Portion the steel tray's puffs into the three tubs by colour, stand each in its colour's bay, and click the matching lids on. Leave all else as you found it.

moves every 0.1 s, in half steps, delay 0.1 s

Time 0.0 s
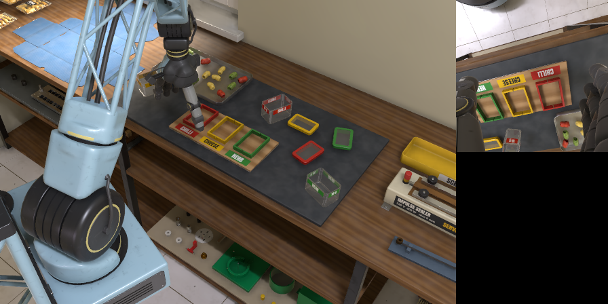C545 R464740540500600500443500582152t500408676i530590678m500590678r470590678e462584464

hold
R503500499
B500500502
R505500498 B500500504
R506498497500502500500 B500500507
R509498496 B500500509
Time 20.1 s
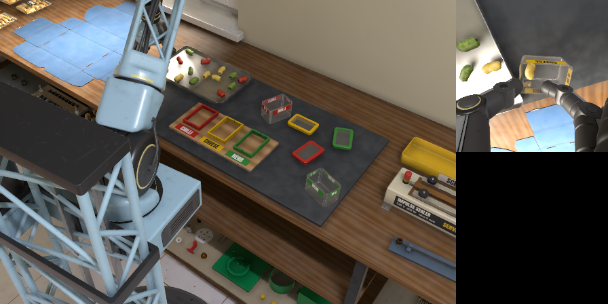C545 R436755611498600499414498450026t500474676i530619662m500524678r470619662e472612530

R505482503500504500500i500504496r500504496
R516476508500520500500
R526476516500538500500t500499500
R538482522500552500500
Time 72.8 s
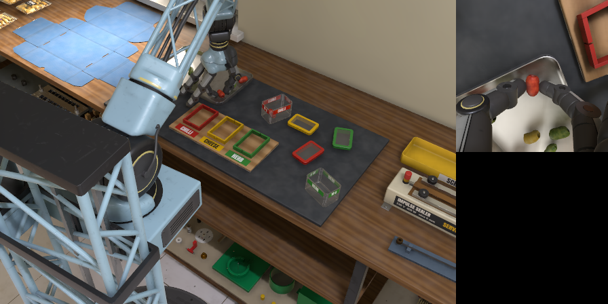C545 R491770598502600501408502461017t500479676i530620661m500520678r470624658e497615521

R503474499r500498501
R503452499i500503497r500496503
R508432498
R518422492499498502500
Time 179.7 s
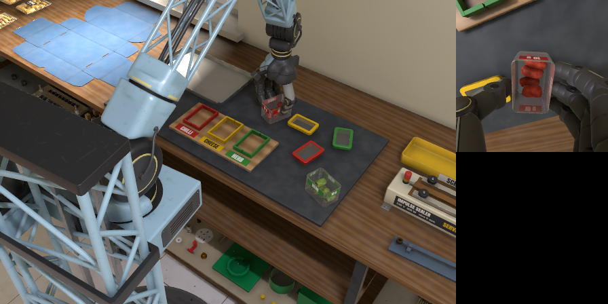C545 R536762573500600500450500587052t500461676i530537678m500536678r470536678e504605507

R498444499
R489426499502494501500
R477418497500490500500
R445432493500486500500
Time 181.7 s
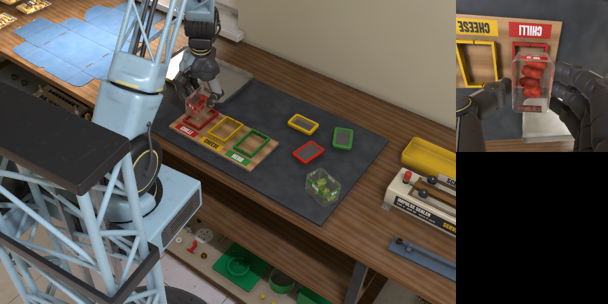C545 R476751566495599512421489560052t500461676i530537678m500536678r470536678e479584498

hold
R501512498501502498500
R502522496
R499524497
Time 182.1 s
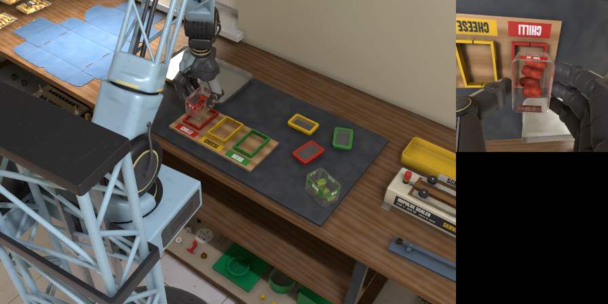C545 R476752566496599512421489560052t500461676i530537678m500536678r470536678e479585499

R501516498
R501510498
R500506500
R499502497
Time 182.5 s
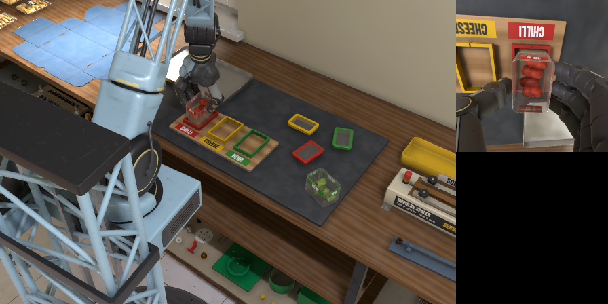C545 R476756566496599512421489560052t500461676i530537678m500536678r470536678e479587501

R501500494
R502500492498500499500
R501502494496500498500
R499506502492500498500
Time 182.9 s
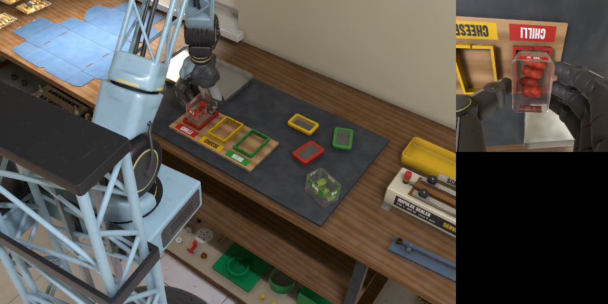C545 R476756565496599512421489560052t500461676i530537678m500536678r470536678e479587501

R497510505488500496500
R497514510485500494500
R497514510485500494500
R498514508
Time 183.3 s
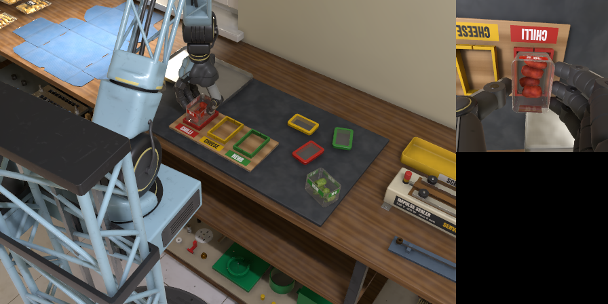C545 R475758566499600504421496561052t500461676i530537678m500536678r470536678e476589506

R500512504
R500508500
hold
hold
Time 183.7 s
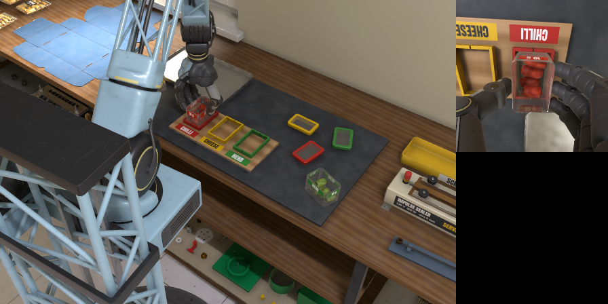C545 R475760567500600501421500561052t500461676i530536678m500536678r470536678e474591509

Rt500506499i500497500m500497500r500497500
Rt500502500i500499500m500499500r500499500
Rt500499500i500501500m500501500r500501500
hold
Rt500499500i500501500m500501500r500501500
Rt500499500i500501500m500501500r500501500
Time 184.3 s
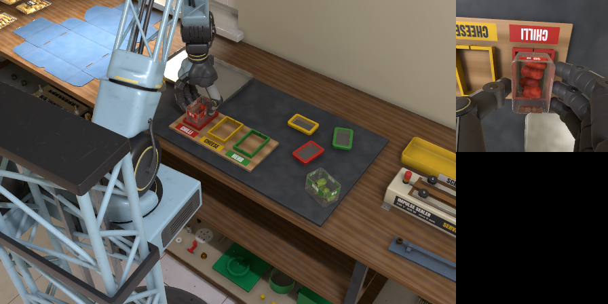C545 R475761567500600501421500561055t500460676i530538678m500538678r470538678e474591509

Rt500497500i500503500m500503500r500503500
Rt500495500i500504500m500504500r500504500
Rr500504500
Rt500497500
R500496500t500499500
R499480502t500496500i500505500m500505500r500504500
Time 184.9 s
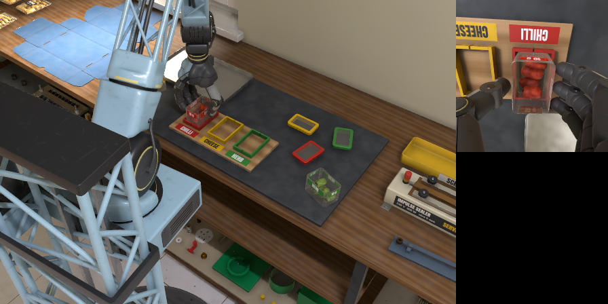C545 R475761567500600501421500561063t500456676i530541678m500541678r470542678e474591509

R498460504500502500500t500495500i500506500m500506500r500506500
R489442512498506499500r500505500
R472438526498510499500
R446454550499512502500
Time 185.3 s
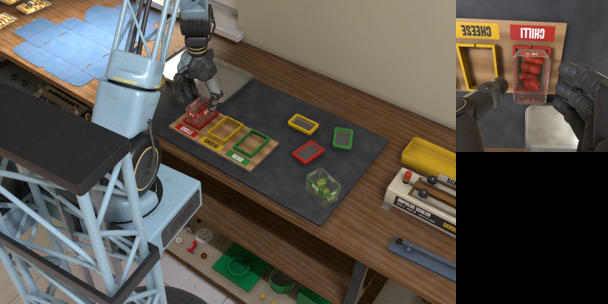C545 R475754568500600501422500563071t500452676i530546678m500546678r470546678e473587505

R426474571499516502500
R416492582500518500500e442520546
R412498585500518500500e437526550
R413500583500518500500e442532549
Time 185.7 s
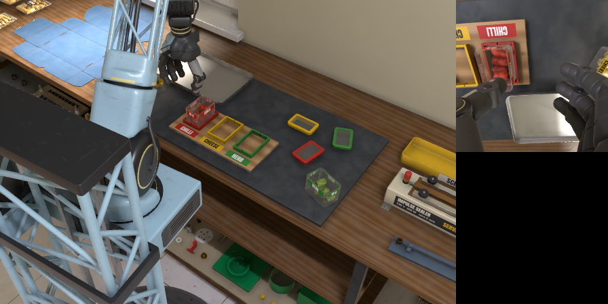C545 R461747581500600500430500571073t500451676i530547678m500547678r470547678e464588509

R415500584500518500500e448534547
R417502578501518498500
R425502573503516499500
R439510558502516501500
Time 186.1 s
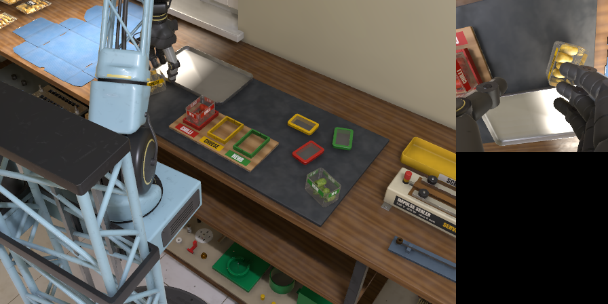C545 R444747596500600499438501579073t500451676i530547678m500547678r470547678e452595519

R456518544502514501500
R472524526502512501500
R486522513502508501500
R496514503
